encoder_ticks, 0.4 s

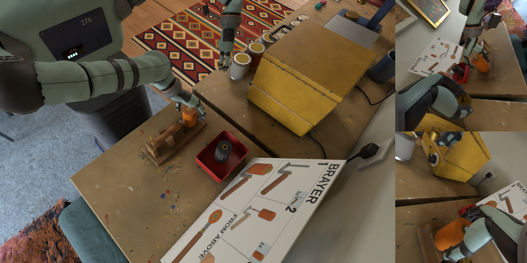R joints 116 21 -99 98 -135 65 -108, 458 130 82, 0 0 -100, 90 44 0, 67, tips 13 0 104, 18 79 105, 3 79 106. L joints 127 108 -121 123 125 -50 -3, 427 309 165, 0 0 -100, -71 70 0, 21, tips 12 -22 104, 17 -56 105, 3 -55 105. Torso joints 222. Base. Camera 735 -135 644, -32 36 -88, 70 71 4
3366,2288,923,3162,516,2792,823,67,13,0,104,18,79,105,3,79,106,3492,3273,676,3452,3474,1483,2017,21,12,-22,104,17,-56,105,3,-55,105,222,0,0,2048

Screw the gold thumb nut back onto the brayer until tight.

3376,2308,928,3173,530,2792,810,67,13,-1,104,18,79,105,4,79,106,3492,3273,676,3452,3473,1482,2019,6,13,-32,102,17,-51,104,3,-50,104,222,0,0,2048
